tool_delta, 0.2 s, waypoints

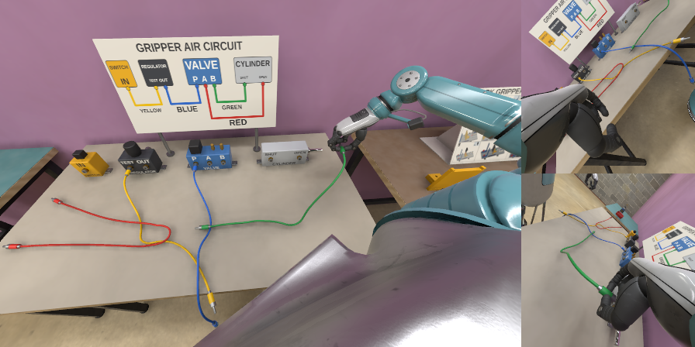R 253 370 419, 0 100 0, -100 0 1, 1, tips 18 35 105, 19 57 108, 6 45 63. L -463 429 -61, 0 100 0, -14 0 -99, 9, tips 18 -30 106, 18 -65 107, 7 -43 74. Base. Head -35 49. Camera 1408, 0 75 66, 100 0 0

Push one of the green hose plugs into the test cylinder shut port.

R498473481500500500499t502517490i504482488m500500500 L500500500500500500501t500500500m500500500 B500500500
